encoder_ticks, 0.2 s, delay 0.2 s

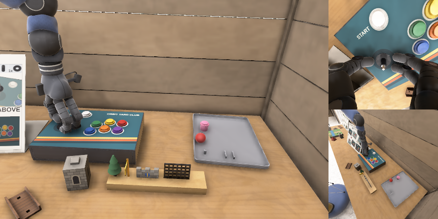R joints 101 5 123 114 55 -3 -31, 502 -637 61, 0 0 -100, -99 -12 0, 42, tips 0 -33 159, 15 31 160, -15 31 160. Torso joints 795. Base. Camera -149 -472 443, 65 -60 -47, -67 -75 3
3198,2101,3447,3341,2672,2016,1691,42,0,-33,159,15,31,160,-15,31,160,795,0,0,2048

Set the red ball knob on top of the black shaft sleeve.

3219,2094,3427,3356,2683,2034,1682,42,0,-34,159,15,32,160,-15,32,160,795,0,0,2048
